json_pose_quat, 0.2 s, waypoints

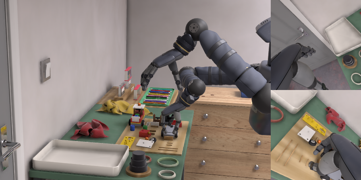R 479 24 919, 0 0 -100, 99 -13 0, 10, tips 15 29 125, 15 64 125, 6 44 74, -10 40 66, -21 39 59. L 520 390 1200, 0 0 -100, -100 0 0, 96, tips 15 12 123, 21 -106 124, 4 -106 125, -13 -107 122, -28 -104 102. Camera 533 1865 1550, 5 -97 -24, -100 -6 2
{"right": {"position": [0.479, 0.024, 0.919], "rotation": [0.001, 0.751, 0.660, 0.000], "gripper": 0.010, "thumb": [0.015, 0.029, 0.125], "index": [0.015, 0.064, 0.125], "middle": [0.006, 0.044, 0.074], "ring": [-0.010, 0.040, 0.066], "little": [-0.021, 0.039, 0.059]}, "left": {"position": [0.520, 0.390, 1.200], "rotation": [0.000, 0.707, -0.707, 0.000], "gripper": 0.096, "thumb": [0.015, 0.012, 0.123], "index": [0.021, -0.106, 0.124], "middle": [0.004, -0.106, 0.125], "ring": [-0.013, -0.107, 0.122], "little": [-0.028, -0.104, 0.102]}}

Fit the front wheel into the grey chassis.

{"right": {"position": [0.478, 0.030, 0.915], "rotation": [0.001, 0.751, 0.661, 0.000], "gripper": 0.011, "thumb": [0.015, 0.028, 0.125], "index": [0.015, 0.065, 0.125], "middle": [0.006, 0.044, 0.075], "ring": [-0.010, 0.040, 0.067]}}
